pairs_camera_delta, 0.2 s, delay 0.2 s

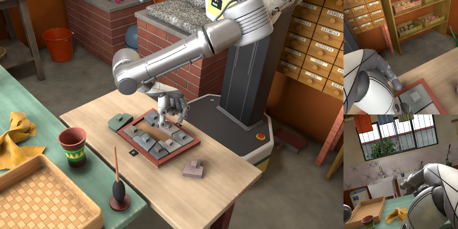R -154 -422 1079, 8 94 -34, -84 -12 -52, 104, tips 9 -10 133, 25 112 135, 7 113 135, -11 113 131. L 10 28 952, 17 93 32, -81 31 -49, 13, tips 16 -30 123, 18 -71 123, 7 -46 80, -11 -43 71. Camera 1365, 4 -78 -63

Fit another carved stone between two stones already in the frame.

R: position x=+0 y=+0 z=+0 rotation rx=+0.0 ry=+0.0 rz=+0.1 | L: position x=+22 y=+27 z=-32 rotation rx=+2.1 ry=+13.6 rz=+11.0 grip=+1 thumb thumb_x=+0 thumb_y=+0 thumb_z=+0 index index_x=+0 index_y=-1 index_z=+1 middle middle_x=+0 middle_y=+0 middle_z=+0 ring ring_x=+0 ring_y=+0 ring_z=-1
